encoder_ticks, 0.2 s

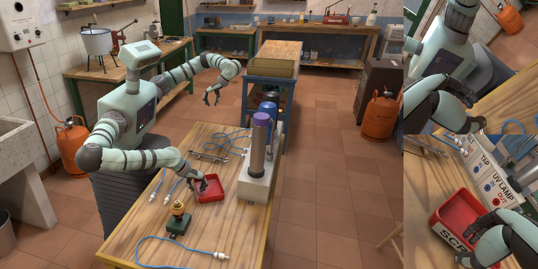R joints 80 93 -82 129 -131 46 -147, 467 -258 885, 0 0 -100, 90 43 0, 24, tips 13 19 104, 19 57 106, 3 56 105. L joints 114 68 -82 97 -74 124 27, 413 163 1082, 4 -13 -99, 96 26 0, 23, tips 13 -22 104, 20 -57 105, 5 -57 105. Torso joints 191. Base. Camera 771 -1090 1662, -27 82 -50, 95 30 -2
2959,3105,1113,3512,562,2570,378,24,13,19,104,19,57,106,3,56,105,3344,2822,1110,3148,1201,3456,2354,23,13,-22,104,20,-57,105,5,-57,105,191,0,0,2048

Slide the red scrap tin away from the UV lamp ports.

2961,3106,1113,3512,565,2571,375,22,13,22,104,19,57,106,3,57,105,3344,2823,1110,3149,1201,3457,2354,23,13,-21,104,20,-57,105,5,-57,106,191,0,0,2048
